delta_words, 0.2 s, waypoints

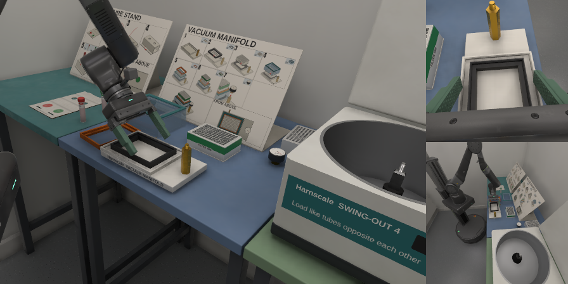R -122 403 737, 61 67 -42, -57 0 -82, 105. Base. Camera 1281, 4 47 88, 100 -9 0

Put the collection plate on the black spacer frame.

R right 18 up 32 away 4 ccw 5 B500500500
